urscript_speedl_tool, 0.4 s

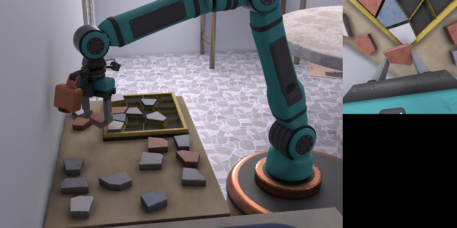R -222 547 1197, 0 100 0, 90 0 -44, 62. Camera 1423, 0 41 91, 100 1 0

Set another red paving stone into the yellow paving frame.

speedl(in_tool([0.098, 0.085, 0.000, 0.00, -0.01, 1.84]), a=5)
rq_move(122)
